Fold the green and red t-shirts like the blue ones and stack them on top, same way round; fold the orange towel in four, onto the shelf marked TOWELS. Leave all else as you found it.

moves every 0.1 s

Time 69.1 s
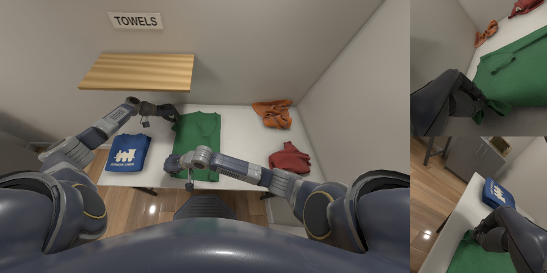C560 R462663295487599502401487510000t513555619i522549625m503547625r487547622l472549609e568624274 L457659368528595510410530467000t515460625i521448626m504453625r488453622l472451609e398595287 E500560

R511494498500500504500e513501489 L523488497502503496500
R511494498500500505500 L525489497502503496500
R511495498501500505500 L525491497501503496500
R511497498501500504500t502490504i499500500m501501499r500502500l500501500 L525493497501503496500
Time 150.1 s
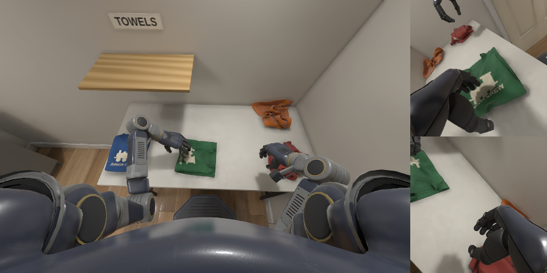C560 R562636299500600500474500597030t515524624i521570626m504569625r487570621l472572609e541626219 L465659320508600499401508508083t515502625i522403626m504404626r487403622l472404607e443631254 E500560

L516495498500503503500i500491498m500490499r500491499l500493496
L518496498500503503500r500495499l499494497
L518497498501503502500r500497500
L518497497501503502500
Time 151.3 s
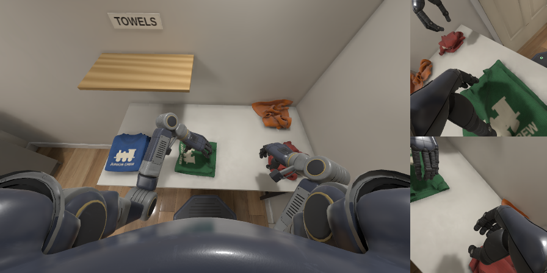C560 R562636299500600500474500597030t515524624i521570626m504569625r487570621l472572609e541626219 L489659317500600500403500523096t515512623i521397625m504394625r487393622l472395602e443630258 E500560

L503511499
L501514499
L500516499
L499515499
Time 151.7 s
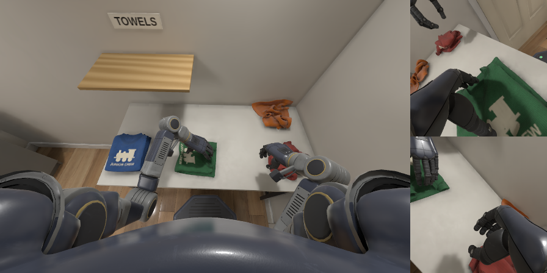C560 R562636299500600500474500597030t515524624i521570626m504569625r487570621l472572609e541626219 L490665317500600500403500524096t515512623i521397625m504394625r487393622l472395602e444630257 E500560

L499512499
L500508499
hold
hold
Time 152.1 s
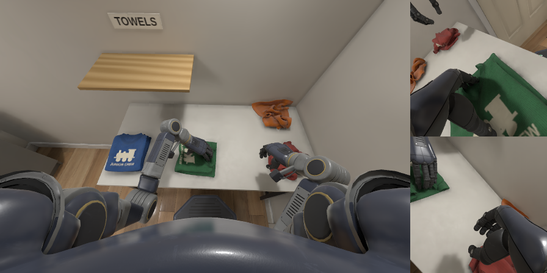C560 R562636299500600500474500597030t515524624i521570626m504569625r487570621l472572609e541626219 L490668317500600500403500524096t515512623i521397625m504394625r487393622l472395602e444630256 E500560

hold
L498500499500498500500
L496500499500496500500
L494500499500493500500
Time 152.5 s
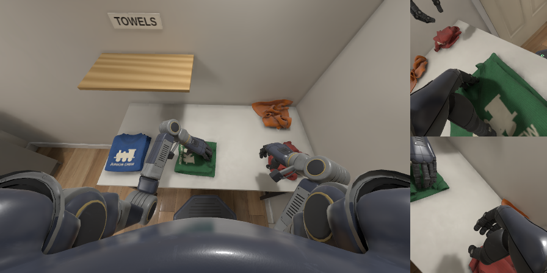C560 R562636299500600500474500597030t515524624i521570626m504569625r487570621l472572609e541626219 L489668317500600500402500520096t515512623i521397625m504394625r487393622l472395602e444631255 E500560

L492500499500490500500
L489500499500486500500
L488500499500485500500
L488500498500484500500
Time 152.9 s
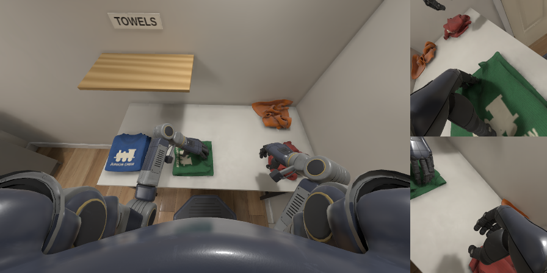C560 R562636299500600500474500597030t515524624i521570626m504569625r487570621l472572609e541626219 L484668317500600500400500500096t515512623i521397625m504394625r487393622l472395602e444631249 E500560

L488500497500484500500t501500500
L488500497500484499500
L488500498500484500500
L488500497500484500500
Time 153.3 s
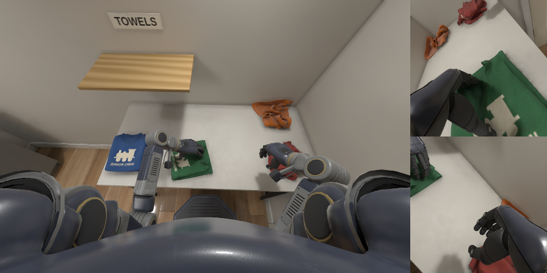C560 R562636300500600500474500597030t515524624i521570626m504569625r487570621l472572609e541626219 L479668316500600500403500475096t515512623i521397625m504394625r487393622l472395602e446631240 E500560

L487500497501484500500
L488500497501485500500t501501499
L488500497500485500500
L488500496500484500500t501500499
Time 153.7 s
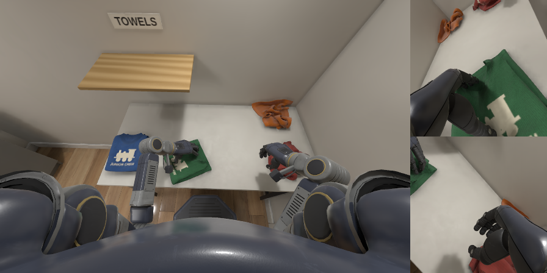C560 R562636300500600500474500597030t515524624i521570626m504569625r487570621l472572609e541626219 L474668315500600500412500453096t516512622i521397625m504394625r487393622l472395602e448630232 E500560

L488500496500484500500
L489500495500484500500t501499500
L489500495500484500500t500498501
L488500493500484500500t500496501
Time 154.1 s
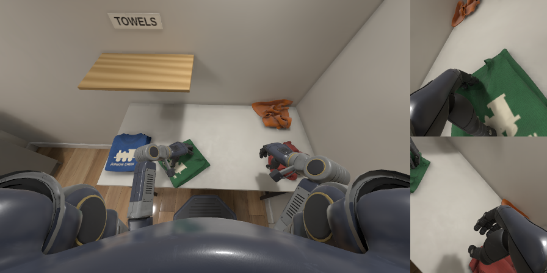C560 R562636300500600500474500597030t515524624i521570626m504569625r487570621l472572609e541626219 L469668314500600500426500433096t516510623i521397625m504394625r487393622l472395602e451628224 E500560

L488500492501485500500
L489499490501485500500t501498500
L489500489500484500500
L488500488500484500500
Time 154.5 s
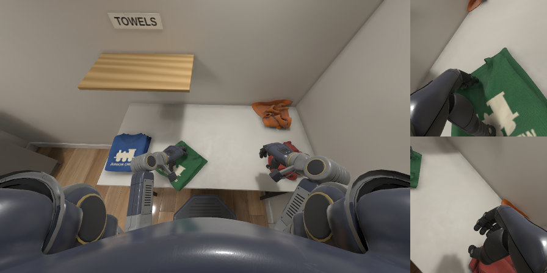C560 R562636300500600500474500597030t515524624i521570626m504569625r487570621l472572609e541626219 L464668309500600500444500417096t516507623i521397625m504394625r487393622l472395602e455625215 E500560

L488500488500484500500
L489500487500484500500
L489500486500485500500e517485479
L489500485500485500500e518483480
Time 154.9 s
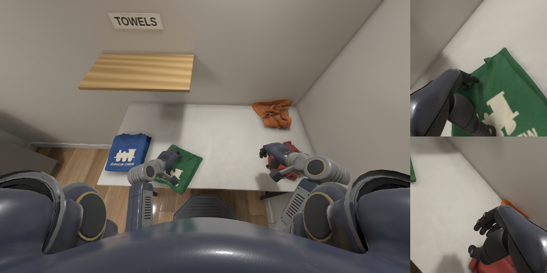C560 R562636300500600500474500597030t515524624i521570626m504569625r487570621l472572609e541626219 L459668304500600500465500406096t516507623i521397625m504394625r487393622l472395602e461619206 E500560

L489500484500485500500e512483480
L490500485500486500500e504485480
L491500487500488500500t499500500e500487483
L493500491500491500500e501490489
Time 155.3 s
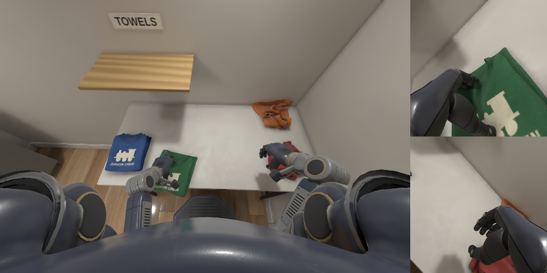C560 R562636300500600500474500597030t515524624i521570626m504569625r487570621l472572609e541626219 L455668298501600500484500401096t516507623i521397625m504394625r487393622l472395602e464612198 E500560

L496501495500495500500
L498501498500498501500
hold
hold
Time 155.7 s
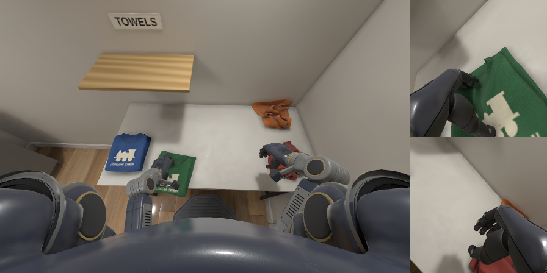C560 R562636300500600500474500597030t515524624i521570626m504569625r487570621l472572609e541626219 L454669297500600500487500401096t516507623i521396625m504394625r487393622l472395602e464611197 E500560

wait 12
Lt500500501
hold
hold
Lt500501499
hold
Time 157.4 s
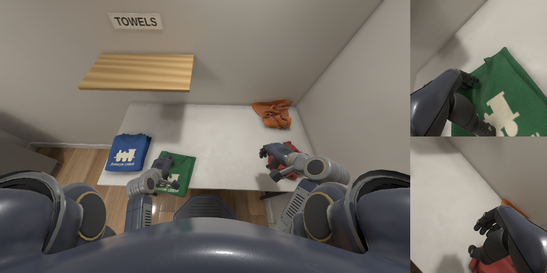C560 R562636300500600500474500597030t515524624i521570626m504569625r487570621l472572609e541626219 L454669297500600500487499401096t516507624i521396625m504394625r487393622l472395602e464611197 E500560

hold
hold
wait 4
L499500498501499500500t501500500
L499500497
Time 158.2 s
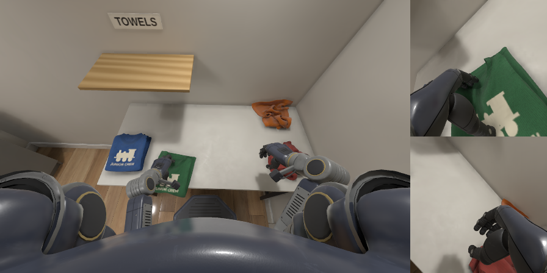C560 R562636300500600500474500597030t515524624i521570626m504569625r487570621l472572609e541626219 L454669297500600500487500401096t516508623i521396625m504394625r487393622l472395602e465610196 E500560

L499500495500498500500
L498500494500497500500e497496494
L498500493500497500500t500501500e494495492
L498500493500498500500e495494492
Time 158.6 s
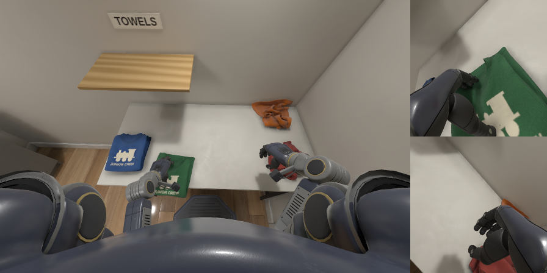C560 R562636300500600500474500597030t515524624i521570626m504569625r487570621l472572609e541626219 L454668294500600500491500400096t516507623i521396625m504394625r487393622l472395602e464608194 E500560

L498500495500498500500e498495495
L499500496e500496496
L499496497500499500500t499500500
L499491499
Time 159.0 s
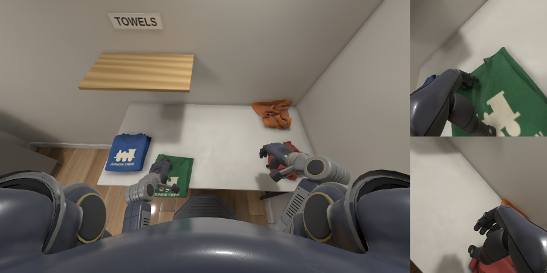C560 R562636300500600500474500597030t515524624i521570626m504569625r487570621l472572609e541626219 L453668293500600500493500400096t516508623i521396625m504394625r487393622l472395602e464606192 E500560

L499483500t499501500
L499476500t499503500
L498474500501500499500t500504500
L497475500502500499500t500503500
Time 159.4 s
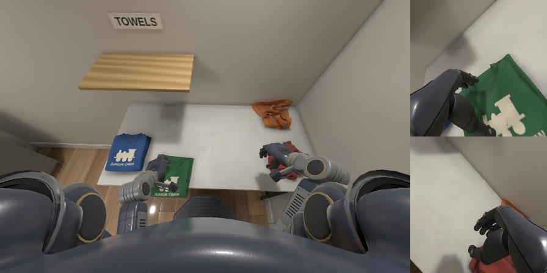C560 R562636300500600500474500597030t515524624i521570626m504569625r487570621l472572609e541626219 L453659293500600501493501400096t515511623i521396625m504394625r487393622l472395602e464606191 E500560

L495476501505501500500
L492478503509502499500
L488481505511502499500
L485483507510501499500
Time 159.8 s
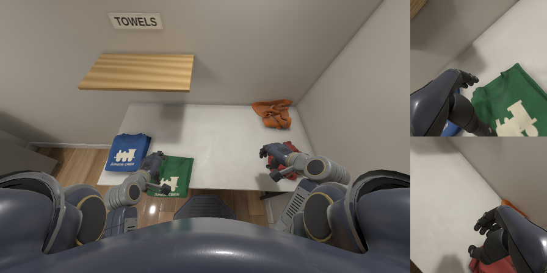C560 R562636300500600500474500597030t515524624i521570626m504569625r487570621l472572609e541626219 L450650294501600510491510401096t515512623i521396625m504394625r487393622l472395602e460603188 E500560

L483485509509501499500
L484488510509501499500
L488492508507501500500
L492496505504500500500
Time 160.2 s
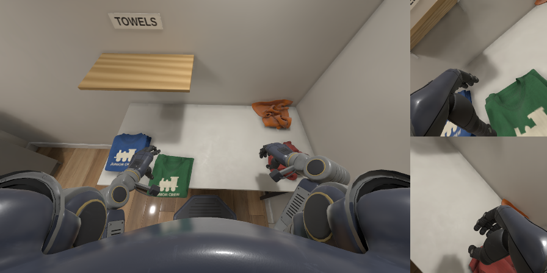C560 R562636300500600500474500597030t515524624i521570626m504569625r487570621l472572609e541626219 L443644299503597524490524404096t515512623i521396625m504394625r487393622l472395602e455603187 E500560

L496498503
L498499501501500500500
L500500500
hold
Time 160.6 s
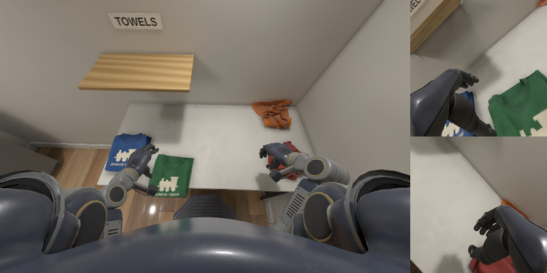C560 R562636300500600500474500597030t515524624i521570626m504569625r487570621l472572609e541626219 L442643300503597526490526404096t515512623i521396625m504394625r487393622l472395602e453603187 E500560

hold
hold
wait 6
B496501500
B486502500
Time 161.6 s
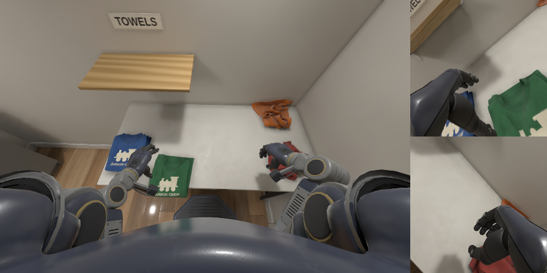C560 R562636299500600499474500597030t515524624i521570626m504569625r487570621l472572609e541626219 L442643300503597526490526404096t515512623i521396625m504394625r487393622l472395602e453603186 E500560

B471505501
B457508501
B448509501
B444510501
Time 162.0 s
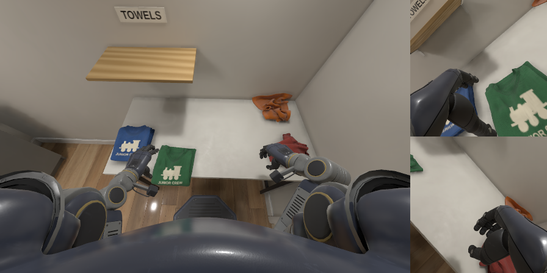C560 R562636299500600499474500597030t515524624i521570626m504569625r487570621l472572609e541625218 L442643299503597526490526404096t515512623i521396625m504394625r487393622l472395602e453602185 E500560

B444510501
B449509501
B459507501
R501501502500500500500 B473504501
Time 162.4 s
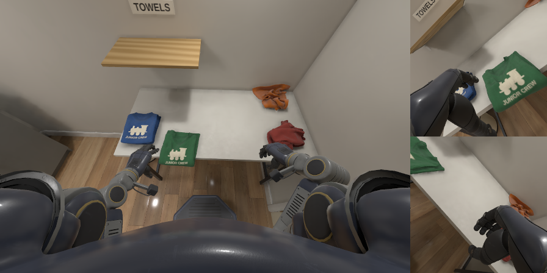C560 R562636300500600500474500597030t515524624i521570626m504569625r487570621l472572609e541626219 L442643300503596526490526404096t515512623i521396625m504394625r487393622l472395602e454603186 E500560

B488502500
hold
hold
hold
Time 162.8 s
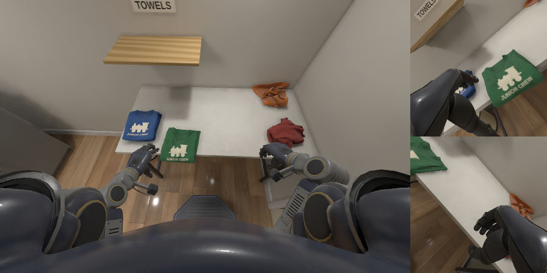C560 R562636300500600500474500597030t515524624i521570626m504569625r487570621l472572609e541626219 L442644300503597526490526404096t515512623i521396625m504394625r487393622l472395602e454604187 E500560

hold
hold
hold
hold
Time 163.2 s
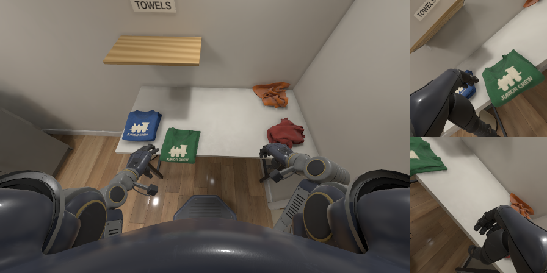C560 R562636300500600500474500597030t515524624i521570626m504569625r487570621l472572609e541626219 L442643300503597526490526404096t515512623i521396625m504394625r487393622l472395602e454603187 E500560

hold
hold
hold
hold
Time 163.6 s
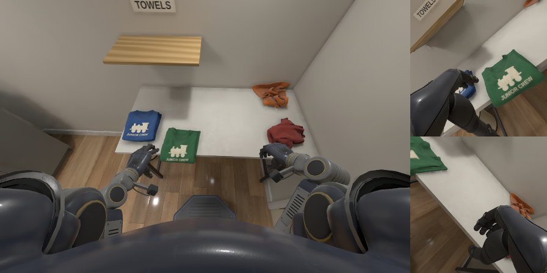C560 R562636299500600500474500597030t515524624i521570626m504569625r487570621l472572609e541626219 L442643300503597526490526404096t515512623i521396625m504394625r487393622l472395602e454603187 E500560

hold
hold
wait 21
L502501498502500500500t500489502i500506501m500507501r500506500l500504502
L505502496504500500500t500484502i500512501m500513501r500512500l501509505
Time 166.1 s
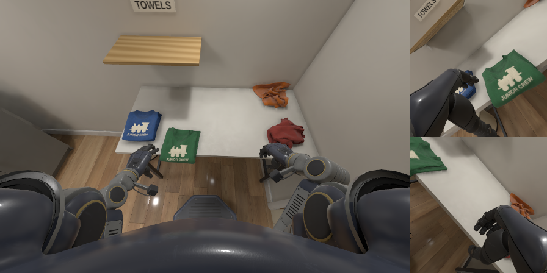C560 R562636299500600500474500597030t515524624i521570626m504569625r487570621l472572609e541626219 L442643300503596527490527404096t515510623i521397625m504395625r487394622l472396603e454602186 E500560

L509504492508500499500r500511500
L512507490512499498500t500496500i500506499m500510500r500511500
L514510489514498498500t500498500i500500499m500504500r500504500l500503501
L513513489515498499500t500498499i500502499m500503499r500504500l500502501
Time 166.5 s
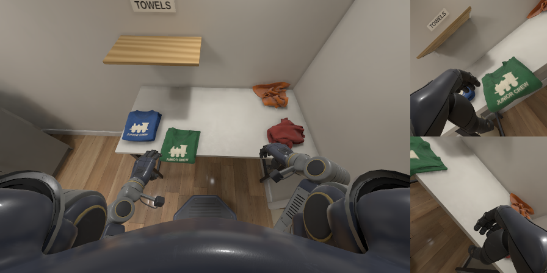C560 R562636300500600500474500597030t515524624i521570626m504569625r487570621l472572609e541626219 L447646297504591542492542410075t515498625i521408626m504409626r487408622l473405607e441589178 E500560

L511517491516497500500t500495500i500501500m500500499l500504502e421487511
L512518493517497499500t499500500m500501500r500501500e446505521
L515518496518499498500t499500500i500501500r500501500e469518523
L516519498518499499500t500501500e484526523
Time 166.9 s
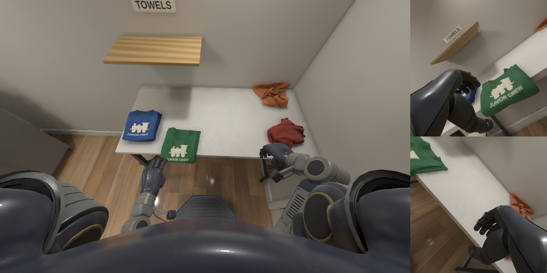C560 R562636300500600500474500597030t515524624i521570626m504569625r487570621l472572609e541626219 L453653294504580560495560420071t515495625i521409626m504410625r487409622l473408608e416589185 E500560

L515521501517499499500
L514524503517499499500
L512525505516500499500
L510524507514500499500
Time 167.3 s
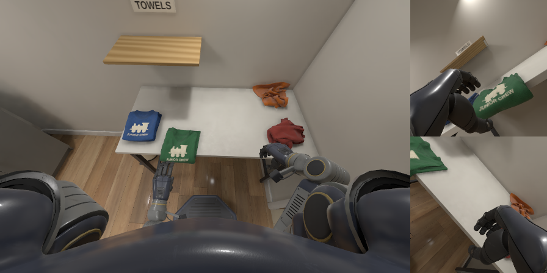C560 R562636300500600500474500597030t515524624i521570626m504569625r487570621l472572609e541626219 L459663295505559581497581441070t515496625i521411625m504410626r487410622l473409608e417604196 E500560

L508518506510500499500
L505511504506500500500
L502506502
hold
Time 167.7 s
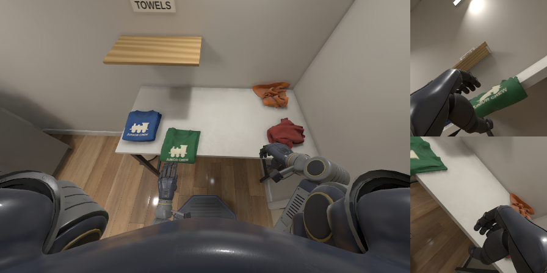C560 R562636300500600500474500597030t515524624i521570626m504569625r487570621l472572609e541625219 L462668298505550586497587450070t515496625i521411625m504410626r487410622l473409608e420612202 E500560

L499500500500500500500
hold
L500500500
L500502501
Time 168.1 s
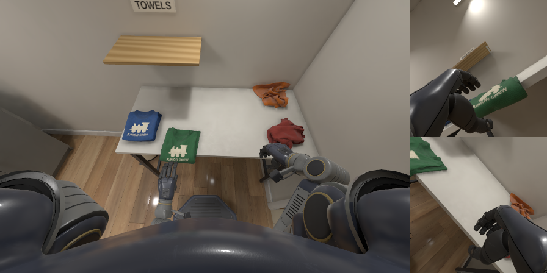C560 R562636300500600500474500597030t515524624i521570626m504569625r487570621l472572609e541625219 L462669298505550586497587450070t515496625i521411625m504410626r487410622l473409608e420612202 E500560

L500505504
L500508508
L500511512
L501509515
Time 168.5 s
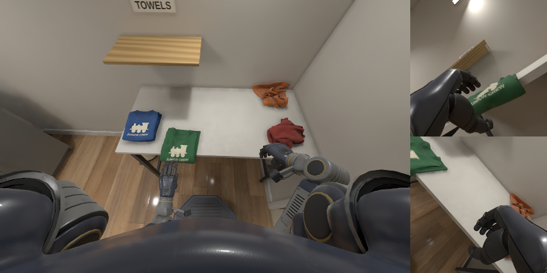C560 R562636300500600500474500597030t515524624i521570626m504569625r487570621l472572609e541625219 L462672301505550587497587450070t515496625i521411625m504410626r487410622l473409608e422615205 E500560

L501505517
L501502518e501507510
L501500519
L500500519
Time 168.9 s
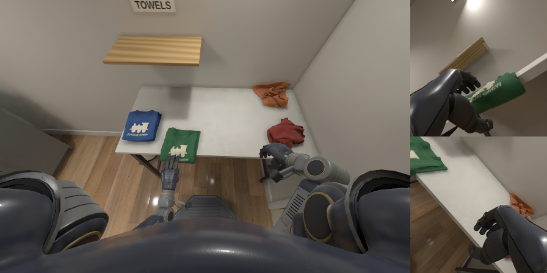C560 R562636299500600500474500597030t515524624i521570626m504569625r487570621l472572609e541626219 L462673308505550586497587450070t515496625i521411625m504410626r487410622l473409608e423618209 E500560

L500499519
L501499515
L501499510
L500499504
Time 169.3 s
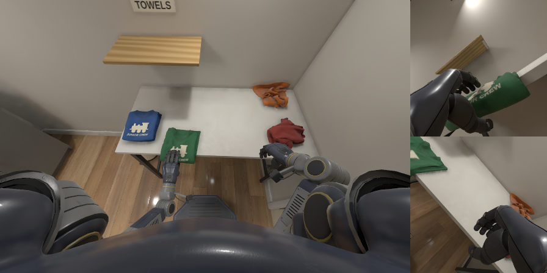C560 R562636299500600500474500597030t515524624i521570626m504569625r487570621l472572609e541626219 L462673316505550586497587450070t515496625i521411625m504410626r487410622l473409608e424620212 E500560

L500499501
hold
hold
Lt500496500i500505500m500505500r500505500l500506501
hold
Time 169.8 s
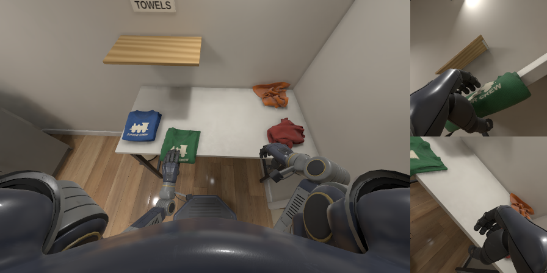C560 R562636299500600500474500597030t515524624i521570626m504569625r487570621l472572609e541626219 L462673316505550586497587450066t515494625i521413625m504413626r487412622l473412609e424620212 E500560

Lt500496500i500505500m500505500l500505500
Lt500496500i500505500m500505500r500505500l500504500
Lt500496500i500505500m500505500r500505500l500504500
Lt500496500i500505500m500505500r500505500l500505500
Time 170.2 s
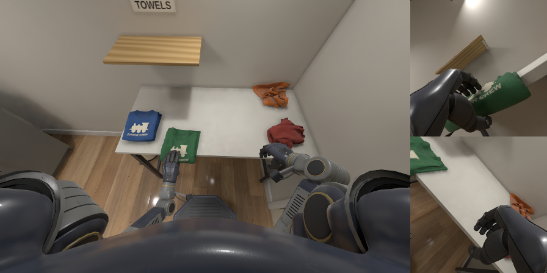C560 R562636299500600500474500597030t515524624i521570626m504569625r487570621l472572609e541626219 L462673316505550586497587450055t515489625i521419625m504419626r487418622l473418609e425620212 E500560

Lt500496500i500505500m500505500r500505500l500504500
Lt500496500i500505500m500506500r500505500l500504500
Lt500496500i500505500m500506500r500505500l500504500
Lt500496500i500505500m500506500r500505500l500504500
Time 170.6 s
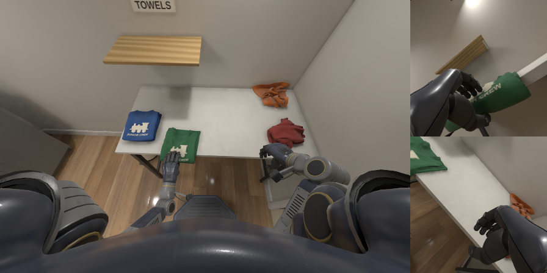C560 R562636299500600500474500597030t515524624i521570626m504569625r487570621l472572609e541626219 L462673316505550586497587450045t515485625i521425625m504426626r487424622l473423609e424620212 E500560

Lt500496500i500505500m500506500r500505500l500504500
Lt500495500i500505500m500506500r500506500l500504500
Lt500495500i500505500m500506500r500506500l500504500
Lt500495500i500505500m500506500r500506500l500505500
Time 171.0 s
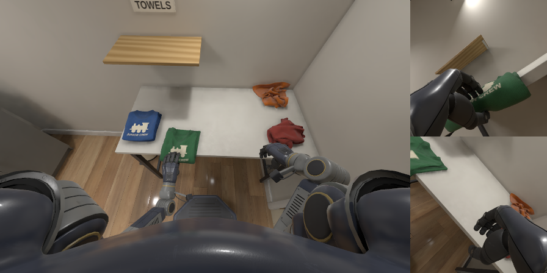C560 R562636299500600500474500597030t515524624i521570626m504569625r487570621l472572609e541626219 L462673316505550586497587450033t515480625i521431625m504433626r488431622l473428609e424620212 E500560

Lt500495500i500505500m500506500r500506500l500505500
Lt500495500i500505500m500506500r500506500l500505500
Lt500495500i500505500m500507499r500506500l500505500
Lt500494500i500506500m500507499r500506500l500505500
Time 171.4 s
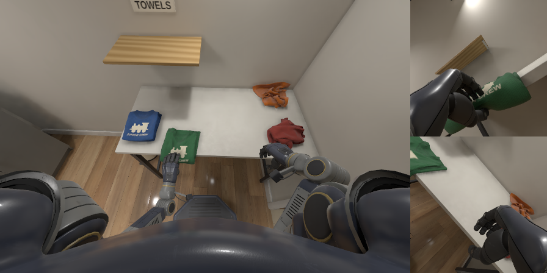C560 R562636300500600500474500597030t515524624i521570626m504569625r487570621l472572609e541626219 L462673316505550587497587450022t515474625i521436626m504439626r487438622l472435609e424620212 E500560

Lt500494500i500506500m500507499r500506500l500505500
Lt499494500i500506500m500506500r500506500l500505500
Lt499494499i500507499m500507499r500506500l500506500
Lt500494500i500508499m500507499r500506499l500506500
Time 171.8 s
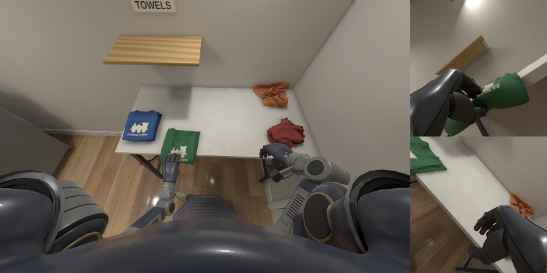C560 R562636300500600500474500597030t515524624i521570626m504569625r487570621l472572609e541626219 L462672316505550587497587451011t515468625i521442626m504443627r487446622l472441609e424620212 E500560

L500501500t500494499i500508499m500503498r500506499l500506500
Lt500494500r500506500l500506500
Lt500493500i499508499r500505500l500506500
Lt500493500i499503499l501505500
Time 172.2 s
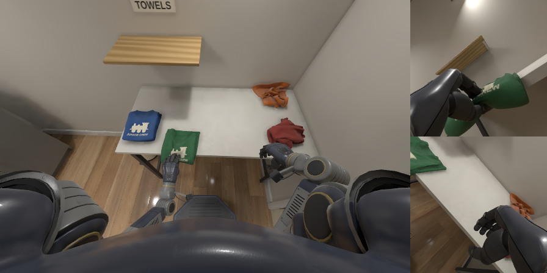C560 R562636300500600500474500597030t515524624i521570626m504569625r487570621l472572609e541626219 L462672316505550587497587451007t515466626i522445627m504444625r487452622l472449610e424620212 E500560

Lt500494499i499504499m500501500r500501499
Lt501484495i499511497m501505499r500501500
Lt503473489i499518493m501508497
Lt504465483i498523490m501511495
Lt504465483
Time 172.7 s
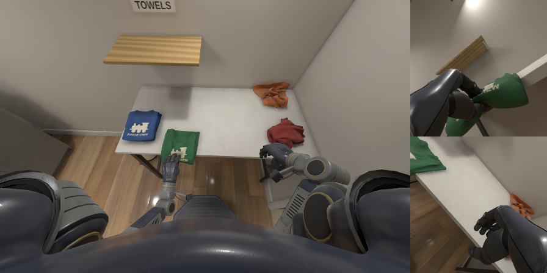C560 R562636300500600500474500597030t515524624i521570626m504569625r487570621l472572609e541626219 L462672316505550587497587451003t515463625i523445627m504445626r487452622l473451610e424620212 E500560

L500501500
hold
Li497523490m500511495
L500500501
hold
L500500500
hold
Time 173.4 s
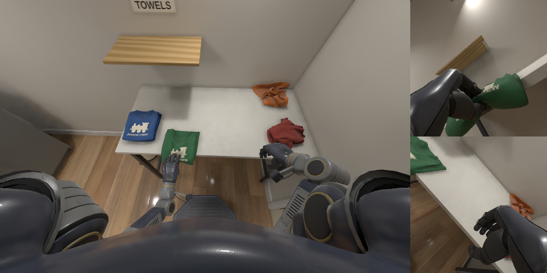C560 R562636300500600500474500597030t515524624i521570626m504569625r487570621l472572609e541626219 L462672316505550587497587450002t515463625i523446627m503446626r487452622l473451610e424620212 E500560

L500499500
hold
hold
L500499501
hold
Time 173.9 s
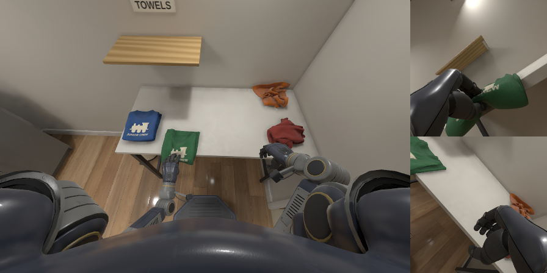C560 R562636300500600500474500597030t515524624i521570626m504569625r487570621l472572609e541626219 L462672316505550586497587450002t515463625i523446627m503446626r487452622l473451610e424620211 E500560

L500498500
hold
L500499500
L500499500
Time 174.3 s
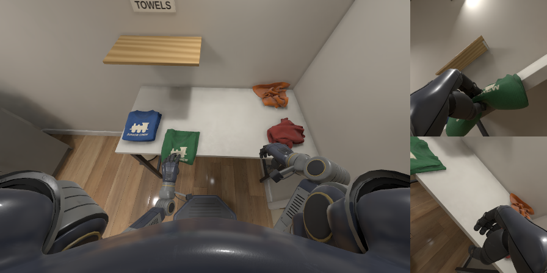C560 R562636300500600500474500597030t515524624i521570626m504569625r487570621l472572609e541626219 L462671316505550586497587450002t515463625i523446627m503446626r487452622l473451610e424619211 E500560

hold
L500499500
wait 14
L500497500
L500493501
